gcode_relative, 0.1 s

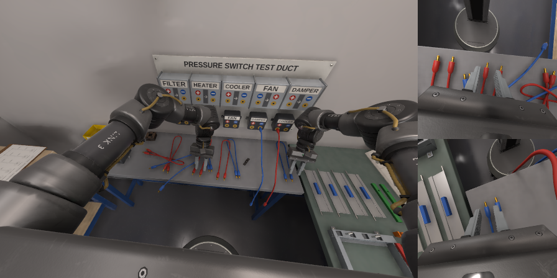R 504 -384 906, -45 5 -89, 13 99 0, 28. L 483 84 905, -45 6 -89, 13 99 0, 32. Base. Head 6 49. Camera 128 7 1534, 66 7 -75, 10 -100 0

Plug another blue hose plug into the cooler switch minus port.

T1 G91 G1 X0.1 Y-0.3 Z-8.2 A-0.1 B-0.2 C0.7 S27.7
T2 G91 G1 X0.7 Y0.4 Z-8.2 A0.0 B-0.5 C0.0 S31.8
